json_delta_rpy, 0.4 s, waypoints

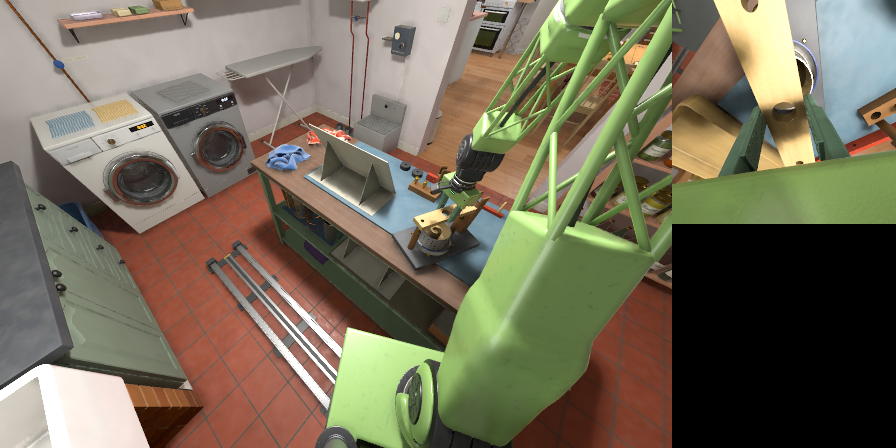R 602 -27 189, 0 -1 -100, 82 58 0, 47. Base. Camera 14 213 766, 61 15 -78, 24 -97 0

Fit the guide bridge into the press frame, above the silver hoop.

{"arm": {"position": {"x": 0.4, "y": -0.3, "z": -3.4}, "rotation": {"roll": 0.0, "pitch": -0.1, "yaw": 0.1}, "grip": 0.37}, "base": {"forward": 0.2, "left": 0.0, "turn_left": 0.0}}
